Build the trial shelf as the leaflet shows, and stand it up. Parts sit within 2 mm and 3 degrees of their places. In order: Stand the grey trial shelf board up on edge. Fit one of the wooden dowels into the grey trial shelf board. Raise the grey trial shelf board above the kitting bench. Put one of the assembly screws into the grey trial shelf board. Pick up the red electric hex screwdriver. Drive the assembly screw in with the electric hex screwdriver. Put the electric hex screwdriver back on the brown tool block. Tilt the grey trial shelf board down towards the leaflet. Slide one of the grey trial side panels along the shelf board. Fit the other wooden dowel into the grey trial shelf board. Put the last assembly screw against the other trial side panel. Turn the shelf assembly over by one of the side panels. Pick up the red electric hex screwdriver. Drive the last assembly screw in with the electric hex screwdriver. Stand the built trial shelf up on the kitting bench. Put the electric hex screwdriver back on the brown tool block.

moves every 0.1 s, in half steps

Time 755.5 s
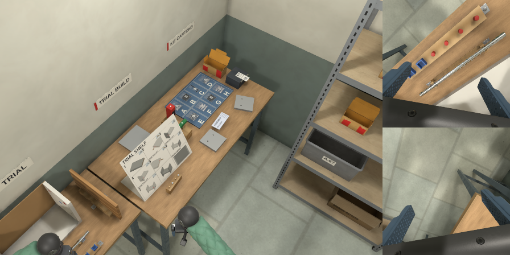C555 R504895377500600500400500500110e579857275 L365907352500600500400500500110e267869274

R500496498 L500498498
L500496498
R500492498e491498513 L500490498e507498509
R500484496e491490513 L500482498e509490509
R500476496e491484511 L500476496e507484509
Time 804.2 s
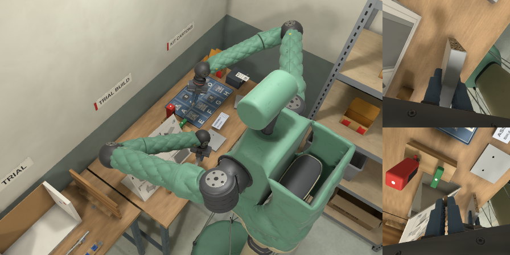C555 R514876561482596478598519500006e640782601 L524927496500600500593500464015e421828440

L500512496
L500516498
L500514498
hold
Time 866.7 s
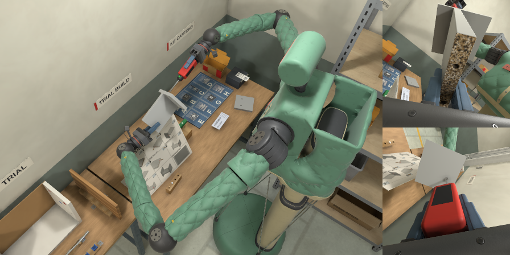C555 R502811558442541430477409466041e642807661 L467851506571479567552452429015e481844355

R499498490
hold
hold
hold
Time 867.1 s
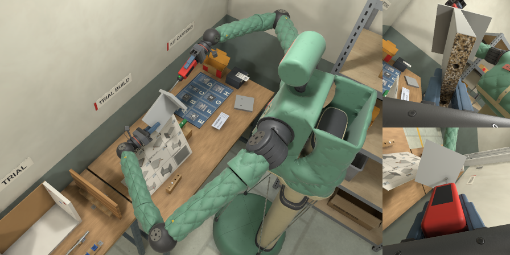C555 R502811558442541430477409466041e641807661 L467851506571479567552452429015e481844355

R497500490
hold
hold
hold
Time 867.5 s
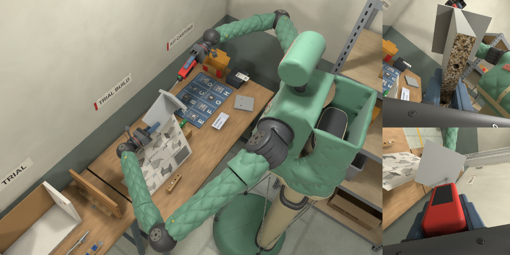C555 R501811558442541430477409466041e641807661 L467851506571479567552452429015e481844355

hold
hold
hold
R497500490
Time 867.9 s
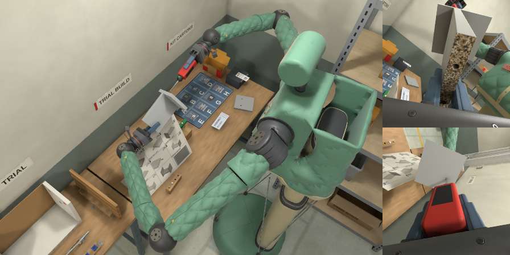C555 R501811558442541430477409465041e641807661 L467851506571479567552452429015e481844355

hold
hold
hold
hold
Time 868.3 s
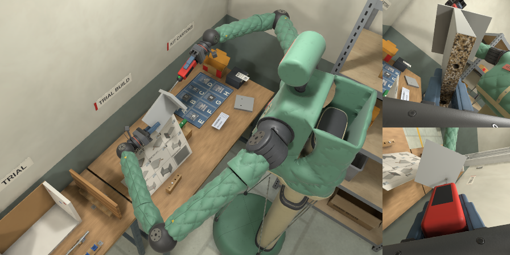C555 R501812558442541430477409465041e641807661 L467851506571479567552452429015e481844355

hold
hold
hold
hold
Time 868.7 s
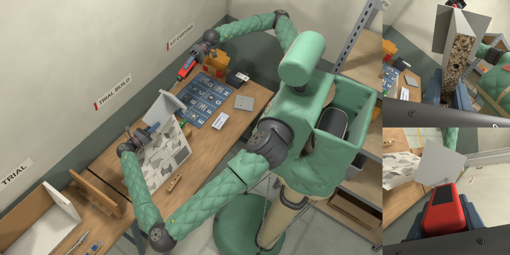C555 R501812558442541430477409465041e641807661 L467851506572479567551451429015e481844355

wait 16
L506494503
R501498494 L506494501507496507500
R504496496 L504494500507496505500
R504494500 L502496498507496505500
R506492503
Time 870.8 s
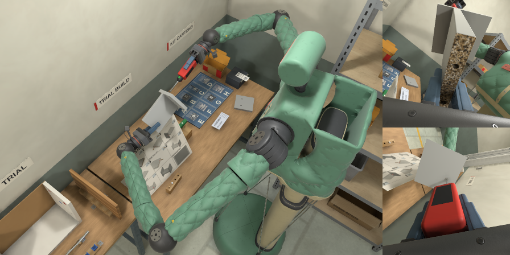C555 R501812558442541430477409465041e641807660 L467851506572479566551452429015e481844355

R511490509 L500496500
R520482520 L498496498506494503500e497504508
R527476530
R524476526
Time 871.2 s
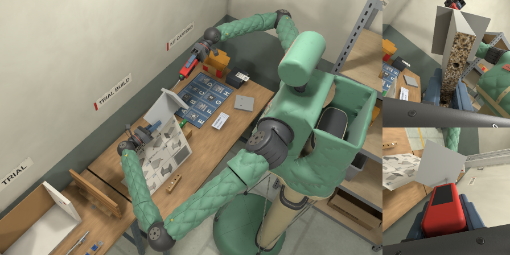C555 R504811560444542429476409465041e643807661 L468850507572480566552452429016e480843356

R514482525496506496500
R487502537509502491500 L497500490504498500500
R459522552522500482500e440488501
R436538552528500477500e412486500
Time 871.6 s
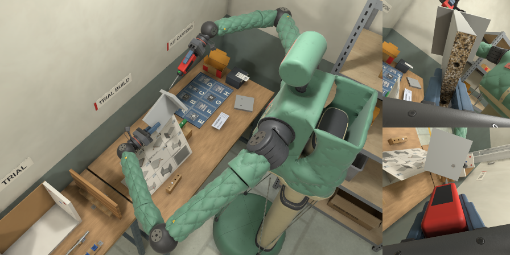C555 R499813570447554435466416458041e642804661 L467851505571479568554454429015e481843354

R425552539532500477500
R426564525532500477500
R433572516532500477500
R448578505530498477500
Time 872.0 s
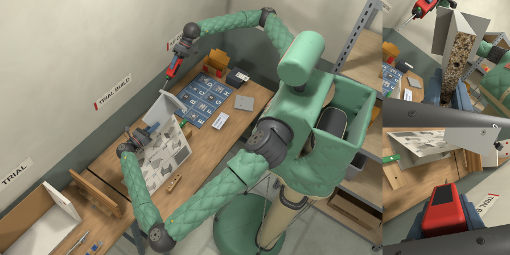C555 R483828576459576449453434441041e621803660 L466852506571479568554454429015e481843355

R459584496532498477500e396500479
R473594486532500477500e401502477
R486596481532500477500e405506473
R498598478532498475500e409510470
